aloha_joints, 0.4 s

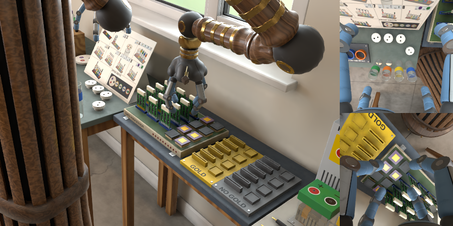R joints 62 53 -121 118 43 -86 -3, 454 -156 166, 0 0 -100, 31 95 0, 80, tips 0 -49 179, 50 0 179, 0 50 179, -50 0 179. L joints -47 43 84 111 -44 -107 67, 597 345 298, 3 2 -100, 49 -87 0, 195, tips 0 110 179, 110 0 179, 0 -110 179, -110 0 179. Torso joints 592. Base. Camera -545 -709 791, 74 45 -50, 55 -84 5
[-0.828, 0.743, 1.462, 1.931, -0.775, -1.872, 1.168, 1.00, 0.000, 0.110, 0.179, 0.110, 0.000, 0.179, 0.000, -0.110, 0.179, -0.110, 0.000, 0.179, 1.075, 0.920, -2.107, 2.059, 0.752, -1.494, -0.050, 0.41, 0.000, -0.049, 0.179, 0.050, 0.000, 0.179, 0.000, 0.050, 0.179, -0.050, 0.000, 0.179, 0.592, 0.000, 0.000, 0.000]

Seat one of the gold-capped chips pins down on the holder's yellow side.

[-0.828, 0.743, 1.462, 1.932, -0.775, -1.873, 1.168, 1.00, 0.000, 0.110, 0.179, 0.110, 0.000, 0.179, 0.000, -0.110, 0.179, -0.110, 0.000, 0.179, 1.078, 0.896, -2.146, 1.989, 0.718, -1.434, -0.072, 0.24, 0.000, -0.034, 0.179, 0.035, 0.000, 0.179, 0.000, 0.035, 0.179, -0.035, 0.000, 0.179, 0.592, 0.000, 0.000, 0.000]
